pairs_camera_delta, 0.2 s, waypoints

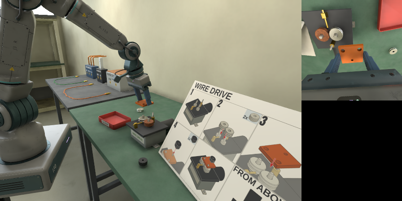R -29 -1 800, 24 85 46, -61 -24 76, 59. Camera 1256, -2 -95 -32

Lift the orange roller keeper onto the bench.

position x=-10 y=+21 z=+58 rotation rx=+0.1 ry=+0.0 rz=+0.3 grip=-10
